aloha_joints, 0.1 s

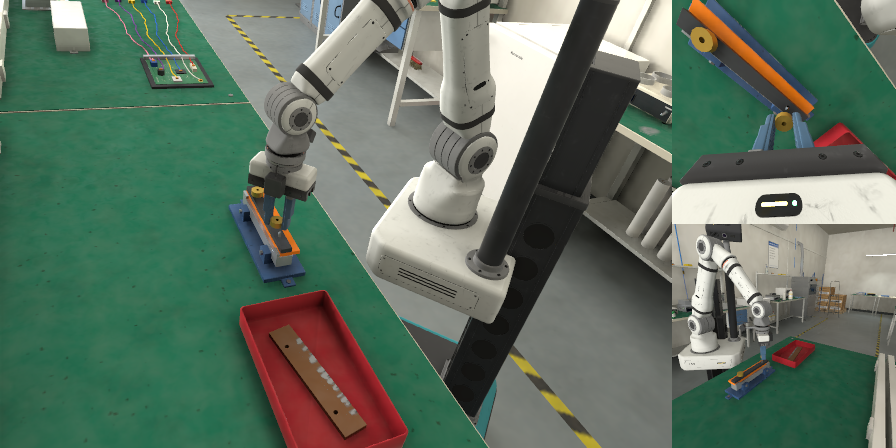R joints -55 16 121 0 42 -42, 307 350 105, 1 1 -100, -99 -12 -1, 24. Torso joints 411. Base. Camera -50 1059 689, 26 -77 -59, -89 -42 15
[-0.956, 0.281, 2.118, 0.003, 0.729, -0.737, 0.22, 0.411, 0.000, 0.000, 0.000]

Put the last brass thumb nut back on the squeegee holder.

[-0.955, 0.281, 2.144, 0.008, 0.709, -0.832, 0.00, 0.411, 0.000, 0.000, 0.001]
